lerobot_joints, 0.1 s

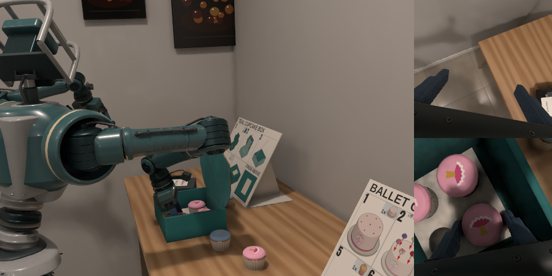R joints 91 34 -117 123 62 -83 140, 379 -164 36, 24 -25 -94, -70 -71 1, 68. L joints 136 77 -114 124 83 -92 69, 419 363 298, 44 19 -88, 42 -91 1, 110. Torso joints 380. Base. Camera -379 -1047 557, 70 68 -21, 69 -72 -5
{"right_j1.pos": 91.2, "right_j2.pos": 34.1, "right_j3.pos": -117.2, "right_j4.pos": 123.1, "right_j5.pos": 61.9, "right_j6.pos": -82.7, "right_j7.pos": 139.8, "right_grip.pos": 62, "left_j1.pos": 136.1, "left_j2.pos": 76.6, "left_j3.pos": -114.1, "left_j4.pos": 124.5, "left_j5.pos": 83.4, "left_j6.pos": -91.7, "left_j7.pos": 69.3, "left_grip.pos": 100, "t1.pos": 379.8, "forward.pos": 0.0, "left.pos": 0.0, "turn_left.pos": 0.0}

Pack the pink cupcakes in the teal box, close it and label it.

{"right_j1.pos": 92.0, "right_j2.pos": 34.4, "right_j3.pos": -116.6, "right_j4.pos": 123.8, "right_j5.pos": 62.9, "right_j6.pos": -83.4, "right_j7.pos": 139.6, "right_grip.pos": 62, "left_j1.pos": 136.1, "left_j2.pos": 76.7, "left_j3.pos": -114.1, "left_j4.pos": 124.5, "left_j5.pos": 83.3, "left_j6.pos": -91.8, "left_j7.pos": 69.3, "left_grip.pos": 100, "t1.pos": 379.9, "forward.pos": -0.1, "left.pos": 0.1, "turn_left.pos": 0.0}
